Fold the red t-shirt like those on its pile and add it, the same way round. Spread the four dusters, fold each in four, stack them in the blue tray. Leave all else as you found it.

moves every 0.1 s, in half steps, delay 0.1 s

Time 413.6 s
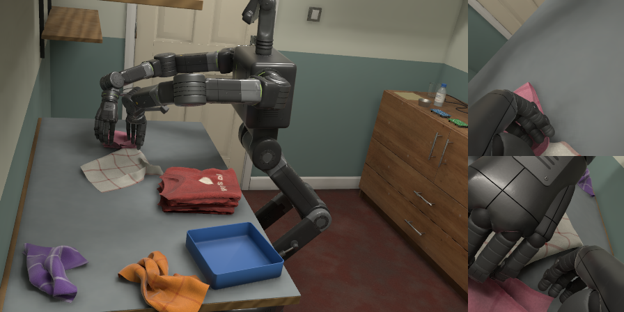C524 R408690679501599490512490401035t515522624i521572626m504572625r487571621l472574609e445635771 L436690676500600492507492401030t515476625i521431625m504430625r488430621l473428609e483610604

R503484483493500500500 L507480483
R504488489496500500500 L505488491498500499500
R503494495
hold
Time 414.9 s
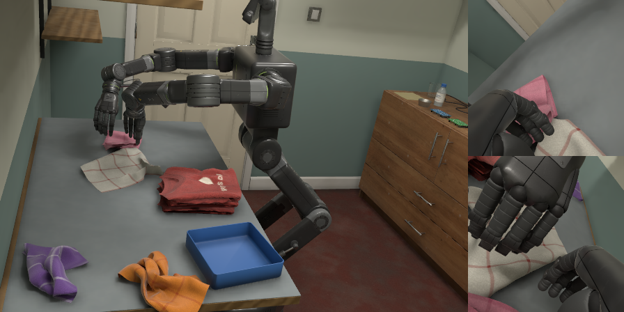C524 R409679675501599490505490401035t515522624i521572626m504573625r487572621l472574609e443628771 L436677660499600500517500401034t515478624i521429626m504428625r488428621l473426609e495606590

R523476493504510500500 L486480425508482502500
R535478488504510500500 L483482418508480502500e543504467
R546478485503510499500e499470506 L483484415506478501500
R553480480503510499500e497466501 L482486413506478501500
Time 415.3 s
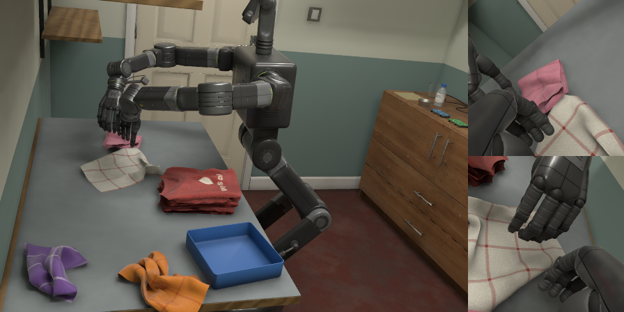C524 R414675673500600492500492400035t515522624i521572626m504573625r487572621l472574609e443625771 L433674646498600505528505404034t515478624i521429626m504428625r488428621l473426609e502607584

R555484477503510502500 L482488413506478501500
R557492474504510500500 L488494414507478504500
R557494471503510499500 L493496417507478504500
R559498467503512499500 L497500419505480503500
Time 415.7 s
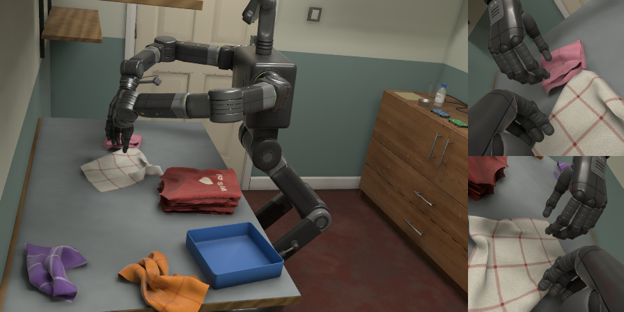C524 R425673668500600495492495400035t515522624i521572626m504573625r487572621l472574609e443618771 L429673628495599509543510410034t515478624i521429626m504428625r488428621l473426609e510609579

R562498462503510499500 L499502423505482503500e530510485
R564500459503510499500 L502504427504482505500e529506487
R564500454503510499500 L502504429504482505500
R563502452502510501500 L505506433503484502500
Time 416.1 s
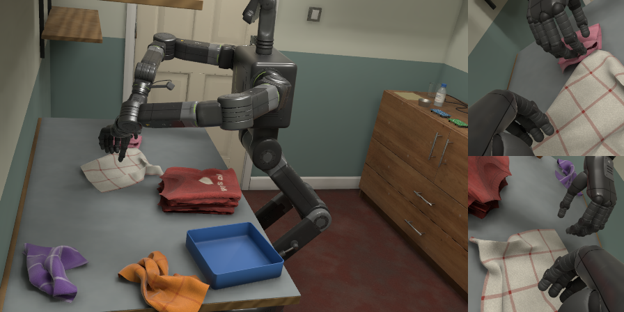C524 R437673660500600497485497401035t515522624i521572626m504573625r487572621l472574609e442614764 L429674612491599512554515417034t515478624i521429626m504428625r488428621l473426609e517612575

R563504452503510499500 L506510439503486502500
R562504453501508498500 L506510443502486504500
R559504456500508500500 L507510449502486504500
R554506460500506500500 L509508454503488502500
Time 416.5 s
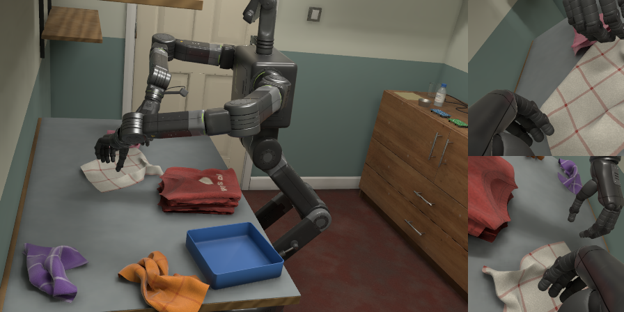C524 R450674648500600499478499403035t515522624i521572626m504573625r487572621l472574609e442613750 L429676598487598514563519424034t515478624i521429626m504428625r488428621l473426609e523616572

R546504465502506501500e507498449 L509508461503490502500
R527502479e505496464 L505504480502494501500e505500499
R511500493500502500500e503496483 L503500495
hold
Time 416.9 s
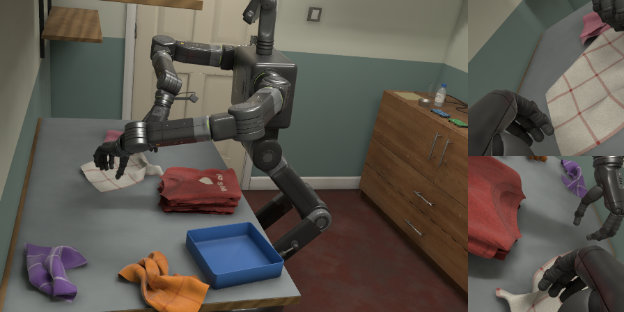C524 R457675643500600500475500403035t515522624i521572626m504573625r487572621l472574609e443613743 L430678592486598515566521428034t515478624i521429626m504428625r488428621l473426609e525616572

hold
L501498503
hold
Rt500502500i500497500m500497500r500497500l500497500 L501498503
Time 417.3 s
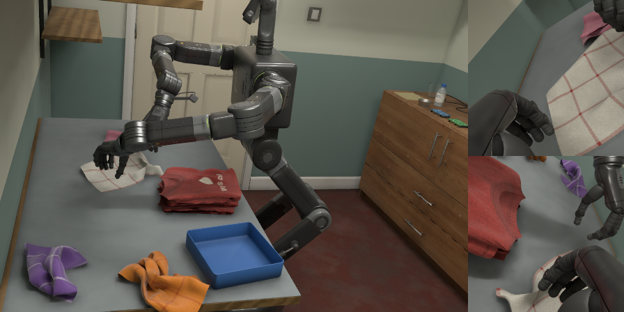C524 R456675643500600500475500403035t515522624i521572626m504573625r487572621l472574609e443613743 L430678592486598515566520428034t515478624i521429626m504428625r488428621l473426609e525616572

R508504495i500498500m500499500r500495500l500495500 L494502510
R513514489t501509499i500495499m500498499r500496500 L487510518
R519522483t500503500i500497500m500496500 L482516522
R518526481t500505499i500496499m500498499 L481520524
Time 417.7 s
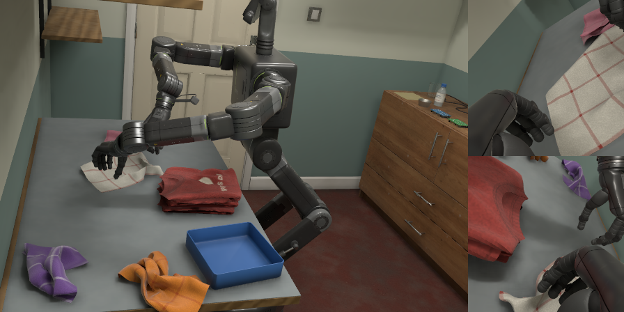C524 R459678641500600500475500403026t516528624i521567625m504570625r487568621l472570609e444615740 L428680595486598515566520428034t515478624i521429626m504428625r488428621l473426609e522617573

R517530482t499499501i500500501m500499501 L482524522499502502500
R515534486500498500500t500502500i500499500m501500500 L485526521e482526508
R513536489t501509498i500496499m500498500 L491530515
R510534492t500499500i500501500m500499500 L495530509
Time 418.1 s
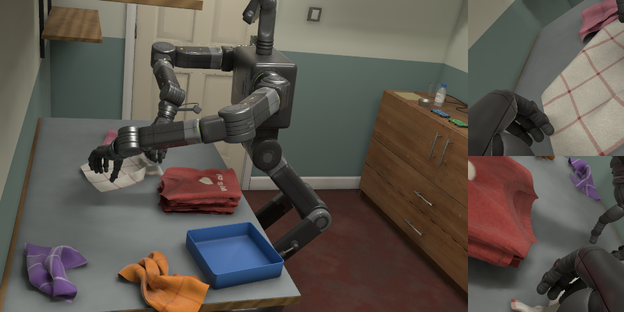C524 R461684638500600500476500403024t515528624i521566625m504569625r487568621l472570609e445619736 L425685598486598515565521427034t515478624i521429626m504428625r488428621l473426609e519620574

R505534496i500502500m500499500 L498528503
R503536499 L501528503
R503534499 L502528504
R503526499 L501522503e500526504
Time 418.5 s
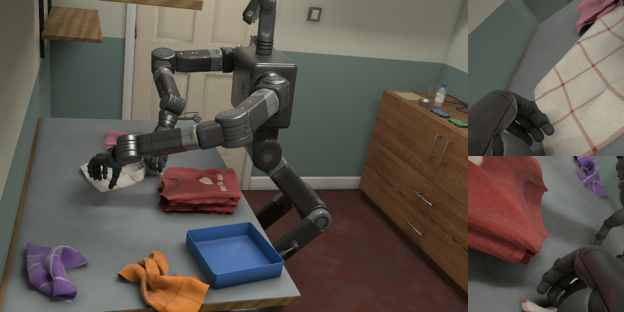C524 R462693636500600500476500403025t515527624i521567625m504567625r487568621l472570609e446625734 L424692599486598515565521427034t515478624i521429626m504428625r488428621l473426609e517625575

R502514501 L502512501e501520503
L503504502
hold
hold
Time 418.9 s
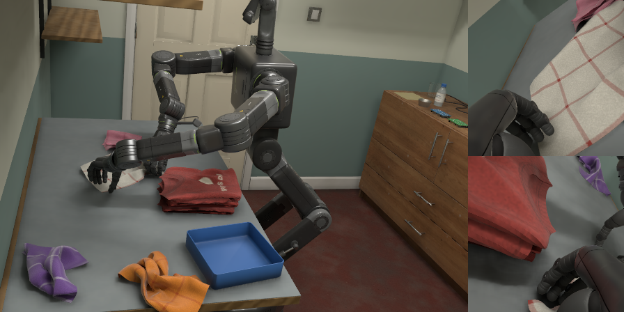C524 R462695636500600500476500403025t515527624i521567625m504567625r487568621l472570609e446627734 L424694599486598515565521427034t515478624i521429626m504428625r488428621l473426609e517627575

hold
hold
hold
R498498503 L501496503
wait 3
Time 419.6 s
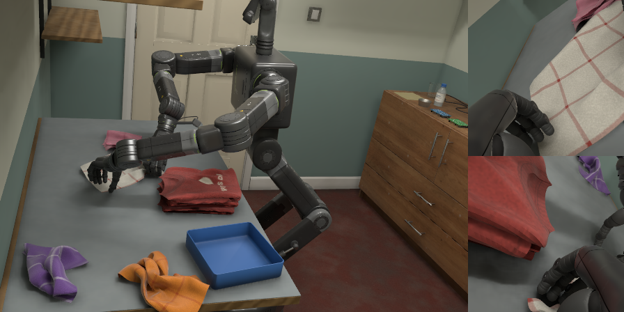C524 R462695636500600500476500403025t515527624i521567625m504567625r487568621l472570609e446627734 L424694599486598515565521427034t515478624i521429626m504428625r488428621l473426609e517627575

hold
L501498503
R503500502
L501500503
R501502503 L501500503
R501502503 L502502504
R501502503
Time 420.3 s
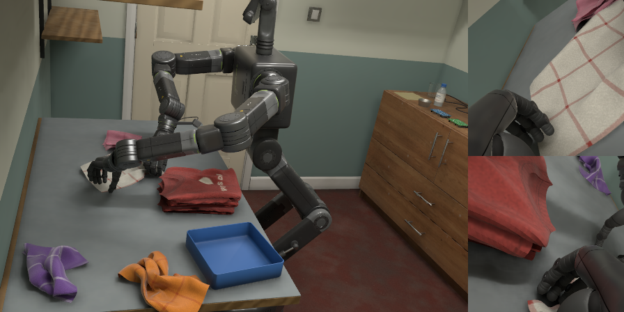C524 R462695636500600500476500403025t515527624i521567625m504567625r487568621l472570609e446627734 L424694599486598515565521427034t515478624i521429626m504428625r488428621l473426609e517627576

hold
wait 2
L500500504
L498500508
L494500510
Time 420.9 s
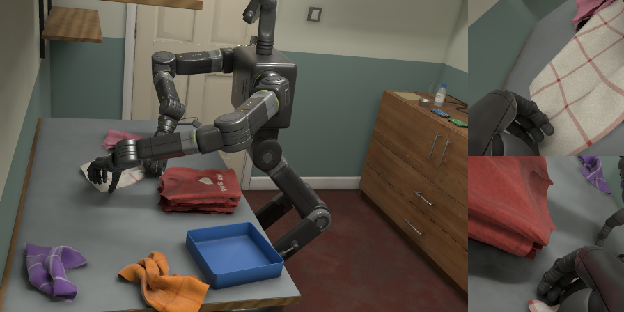C524 R462696636500600500476500403025t515527624i521567625m504567625r487568621l472570609e446627734 L424694599486598515565520427034t515478624i521429626m504428625r488428621l473426609e517627576

L493500512t500499500
L493498512t500498500
L494498510t500497500
L494498510
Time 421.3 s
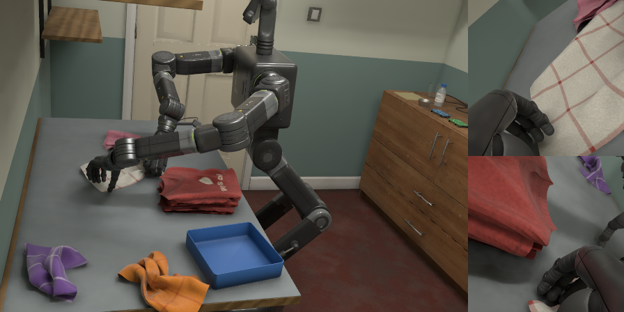C524 R462696636500600500476500403025t515527624i521567625m504567625r487568621l472570609e446627734 L422694601486598515565520427036t515479625i521429626m504428625r488428621l473426609e515627576

L496498511t500497499
L496498511
L494496510
L495496509t500501500
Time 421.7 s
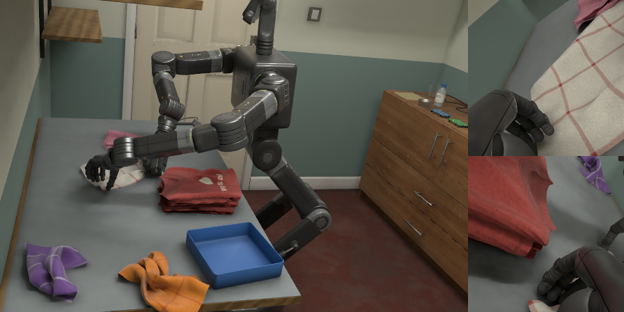C524 R462696636500600500476500403025t515527624i521567625m504567625r487568621l472570609e446627734 L421695603486598515565521427033t515476624i521429626m504428625r488428621l473426609e514628577

hold
hold
hold
L501498503496500495500
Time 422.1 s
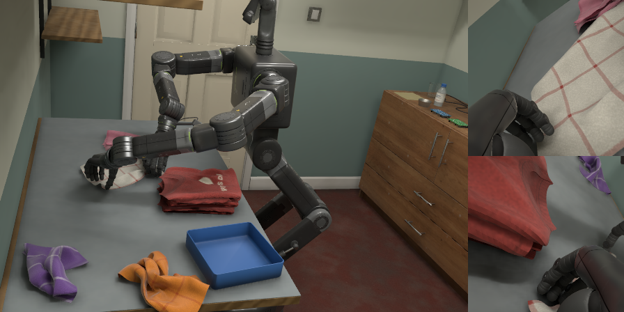C524 R462696636500600500476500403025t515527624i521567625m504567625r487568621l472570609e446627734 L420694603486598515565521427033t515477624i521429626m504428625r488428621l473426609e514628577

L500500504490500489500
L497500505487502487500
L497500505487502487500
L500500504487500487500
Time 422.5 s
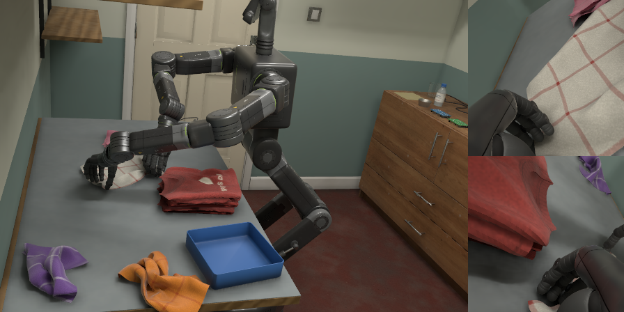C524 R462696636500600500476500403025t515527624i521567625m504567625r487568621l472570609e446627734 L420695603494600507566510425034t515477624i521429626m504428625r488428621l473426609e510625579

L500500504487500487500
L501498503491500492500
L501498503
hold
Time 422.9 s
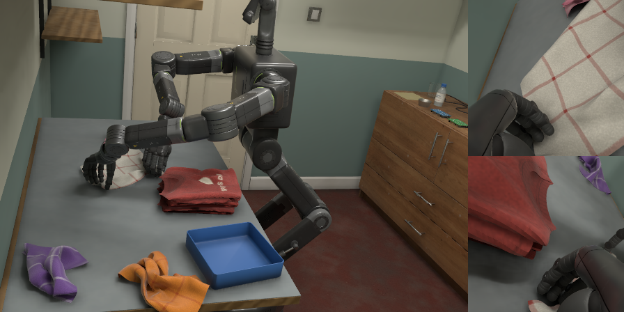C524 R462696636500600500476500403025t515527624i521567625m504567625r487568621l472570609e446627734 L420696603499600501566501425034t515477624i521429626m504428625r488428621l473426609e507623580

hold
R502500501
L502500504
R501502503 L502502504
R501504503 L501504503
Rt500499500
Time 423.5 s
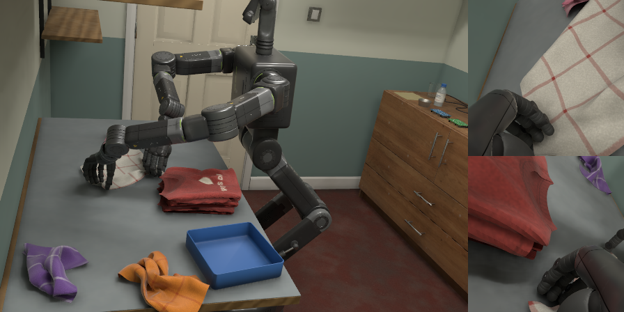C524 R462696636500600500476500403025t515527624i521567625m504567625r487568621l472570609e446628734 L420696603499600501566502425033t515477624i521429625m504429625r488428621l473426609e507623580

hold
Li500499500
R501504503t500499501
hold
Rt500499501 Lt500501500
Lt499501501
Rt500500501i500499500m500499500r500499500l500499500 Lt500499500i500501500m500501500r500502500l500502500
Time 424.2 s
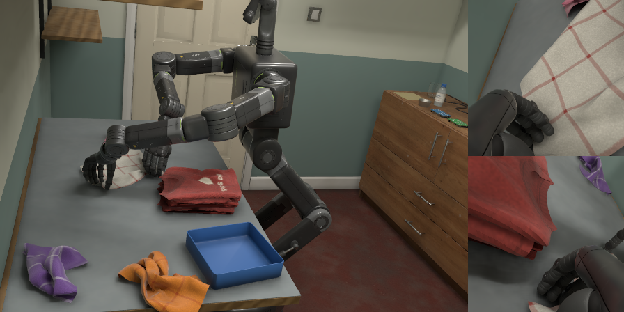C524 R462696636500600500476500403025t515527625i521567625m504567625r487568621l472570609e446627733 L420696604499600501566502425034t515478624i521429625m504429625r488428621l473426609e507623580

Rt500504499r500495500l500495500 Lt500495500i500502500r500506500l500506500
R501504503t501509498i500497500m500498500 Lt501487497i500507498m500503499r500506500
Rt501511497i500496499m500497499r500495500l500495500 Lt501482496i500509498m500505499r500505500
R501502503i500496499 Lt501483496l500502500
Rt501512497i500496499m500497499 Lt501490497i500505499m500505499r500503500l500503500
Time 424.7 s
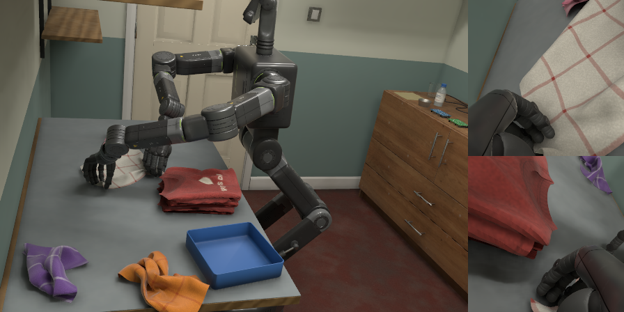C524 R462696636500600500476500403016t515533623i521564625m504565625r487563621l472564609e446628734 L420696604499600501566502425016t516464622i521437624m504431624r488434621l473432609e507623581

Rt501508498i500496499r500499500 Lt500494499i500504500m500506500r500503500l500504500
R501500503t501508498i499494499m500497500 L505502499t500496499r500503500
Rr500498500l501498500 Li500503500m501505500r500503500l500503500
R501502503t500501500i500498500 Lt500499500m501505499r500503500l500503500
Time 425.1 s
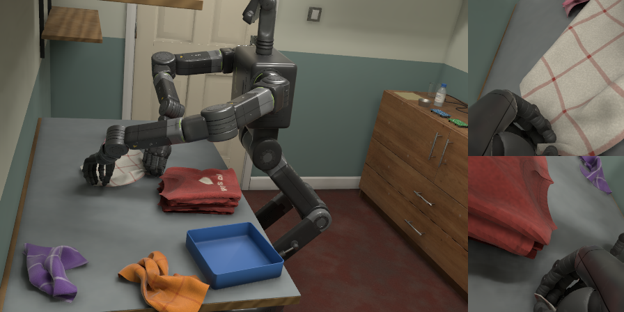C524 R462696636500600500476500403002t517544621i521559624m504562624r487561622l472563609e446628734 L420696604499600502566502425005t516458620i521441624m504434625r488438621l473436609e507623580

Rt499497501r500497500l500497500 Lt500503502i500501501m500504500r500503500l500503500
Rt499495502i500501501 Lt499506503i500499501
Rt499495502i500502501m500500501 L504504500t499504502i499500500r500502500l500502500
Rt499495502r501500500l500501500 Lt500503501m500503500r500502500l500502500
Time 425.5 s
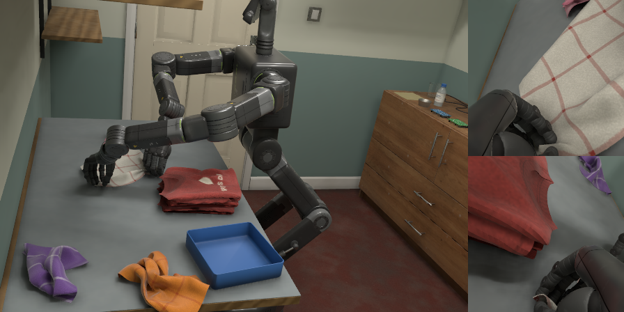C524 R462696636500600499476499403003t516542621i521558624m504561624r487559622l472560609e446628734 L420696604499600502566502425006t516460622i521441624m504436625r488441621l472439609e507623580

R501504503t499493502i500503501r500503500l500503500 Lt500499500i500501500r500502500l500502500
Rt499492502i500503502 Lt501495498i500503499m500505499
Rt499496502i500502502m500499501r500497500l500497500 Lt501490497i500506499m500506499
R502504504t499499502i500499501m500497501r500495500l501495500 Lt501490496i500506498r500501500
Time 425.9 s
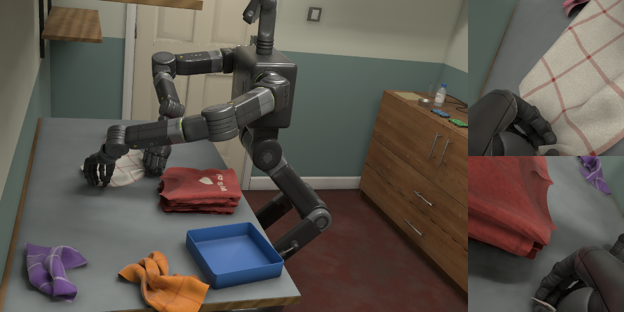C524 R462696636500600499476499403007t515537623i521558625m504561625r487560622l472562609e446628734 L420696604499600502566502425004t516460622i521443624m504438625r488443621l472441609e507623580

R502504504t500501501i500497500m500496500r500495500l501495500 Lt501491497m501505499l500501500
R501504503t500503501i501496500m500495500r500495500l500495500 Lt501491497i500507498m501506499r500502500
R501504503t500504500i500495500m500495500r500495500l500495500 Lm501506498l500501500
R501502503t500504500i500496500m500495500r500495500l500495500 Lt501491496l500501500
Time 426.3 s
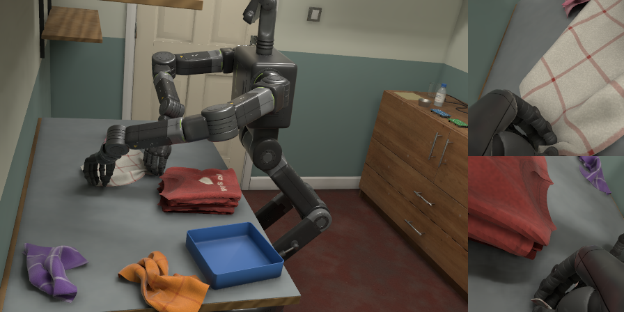C524 R462696636500600500476500403001t515539625i521555625m504556625r487553622l472555609e446628734 L420696604499600502566502425003t516459622i521443624m504440625r488445621l472442609e507623580

Rt500506500i500495500m500495500r500494500l500495500 Lt501490496m500506498r500501500l500502500
Rt500506500i500494500m500494500l500495500 Li499508497
Rt500507499i500493498m500494499
R501502503t500505499i500495499m500498499 Lr500501500
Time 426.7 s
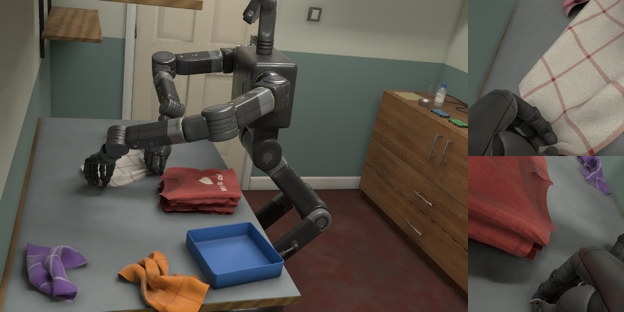C524 R462696636500600500476500403000t515540626i521553626m504552627r487548622l472550609e446627734 L420696604499600502566502425000t516458622i521443624m504443624r488446621l472444609e507623580

Rt500514496i499491497m500494498 Lt501490496
Rt501522493i499488496m500493497
Rt502526490i498486494m501491496 L501502498
Rt502526490i498486494
hold
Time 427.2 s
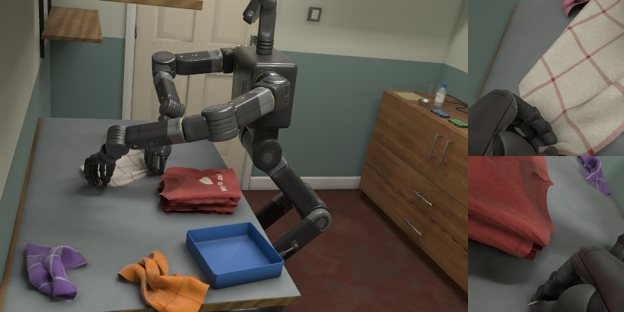C524 R462696636500600500476500403000t515542626i522552626m504551626r487548622l472549609e446628734 L420696604499600502566502425000t516458622i521442624m504443624r488446621l472444609e507623580

R502504504i498485494
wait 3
R502500504 L503500499
R502488504 L500488500
R501474505 L498474503
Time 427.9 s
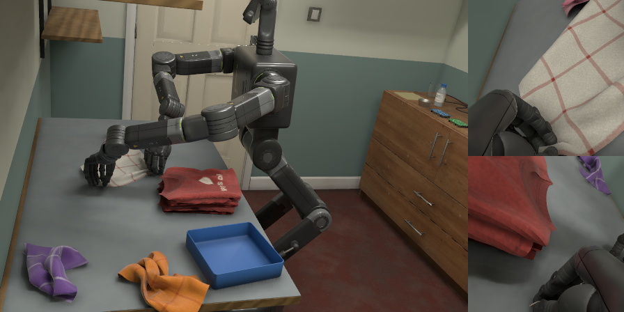C524 R462696636500600500476500403000t515543626i520552626m504551626r487548622l472549609e446627734 L420696604499600501566502425000t516458622i521443624m504443624r488446621l472444609e507623580

R500460504 L495460509501500503500
R500454504500502500500 L494454510502500504500
R500452504 L491450511502500504500
R500452507 L489450514502498504500
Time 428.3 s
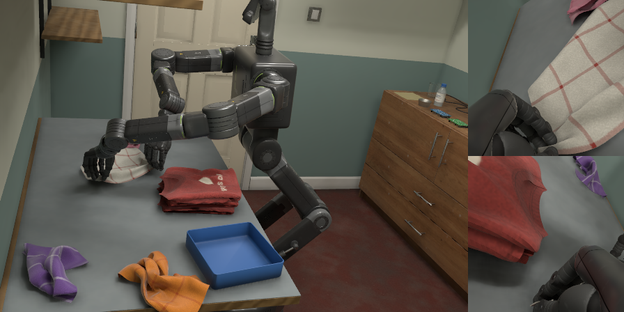C524 R461688637500600500475500403000t515543626i520552626m504551626r487547622l472549609e445623735 L419689605498600502566503425000t516458622i521443624m504443624r488446621l472444609e508620580

R495450509e495466513 L485450517505498503500
R493448512497502501500e495466513 L483448518505498503500
R489446514e493468519 L478446522504498505500e489478507
R488446516496502500500e494472522 L478446526504498505500e488476509
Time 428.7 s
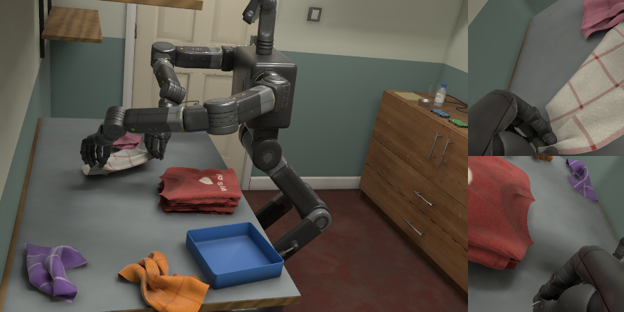C524 R460679638500600499474499403000t515543626i520552626m504551626r487547622l472549609e444616738 L415679608495600505567507426000t516458622i521443624m504443624r488446621l472444609e507616580

R486446520495502501500 L474444529504498505500
R484446523 L471444529504498505500
R480446526497502501500 L469444533506498506500
R479446527497502501500 L470446536506498506500
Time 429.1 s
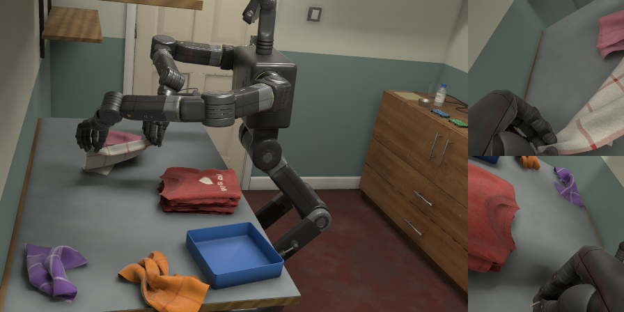C524 R457668642499600496473496404000t515543626i520552626m504551626r487548622l472549609e443610744 L409668613492599508568512427000t516458622i521443624m504443624r488446621l472444609e503612583

R481446528495502501500 L470448538506498506500
R480448530495502501500 L472450539504498505500
R479450532496504500500 L470448543506498506500e476478521
R480452534497504501500 L470450543506498506500
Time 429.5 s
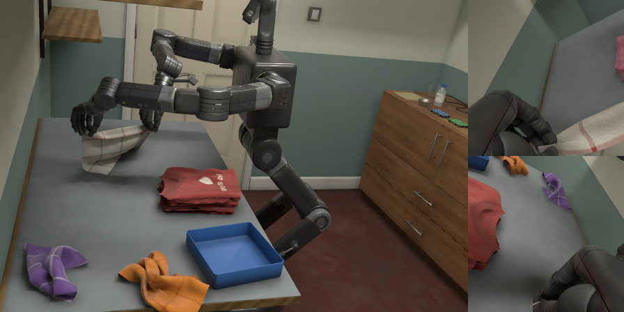C524 R453658647498600493472493404000t515543626i520552626m504551626r487548622l472549609e443607750 L404659620489599512568516429000t516458622i521443624m504443624r488446621l472444609e500610585

R479452536496504502500 L470450547505498508500
R478456538496504502500e502476543 L470454547505498508500
R476458541495506501500 L470454550506498506500
R476460544 L469458552506498506500
